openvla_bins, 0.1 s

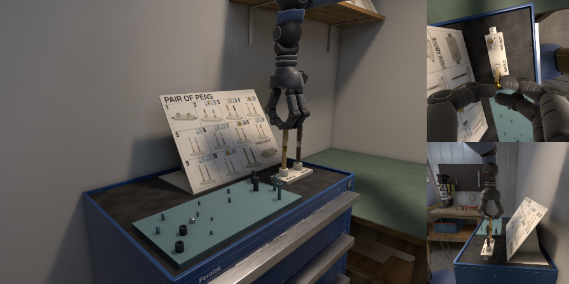R 208 -40 797, 3 97 24, 46 20 -87, 2, tips 0 -14 158, 15 13 160, -15 8 159. Base. Camera 312, -2 -97 -23

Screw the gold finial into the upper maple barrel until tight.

128 128 129 129 164 137 0 128 128 128 128 128 128 128 128 128 128 128 128
